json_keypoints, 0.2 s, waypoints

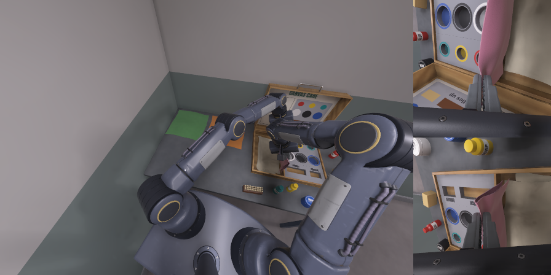R 505 -190 154, 12 -52 -84, -18 82 -54, 3. L 683 -151 151, 11 -51 -85, -18 83 -52, 2. Base. Head 26 54. Camera 40 31 774, 52 25 -81, 44 -90 0
{"right": {"points": [490.9, -126.9, 255.2, 506.8, -199.0, 159.9, 502.6, -180.4, 147.8]}, "left": {"points": [670.6, -89.8, 253.4, 681.5, -142.1, 145.4, 685.4, -160.6, 157.0]}, "base": [0.0, 0.0, 0.000], "head": [0.452, 0.950]}

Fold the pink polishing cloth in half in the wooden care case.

{"right": {"points": [490.7, -126.9, 253.8, 506.9, -200.1, 159.3, 502.2, -179.2, 145.7]}, "left": {"points": [670.9, -89.9, 252.4, 682.0, -143.2, 145.0, 685.6, -159.8, 155.5]}, "base": [0.0, 0.1, 0.000]}
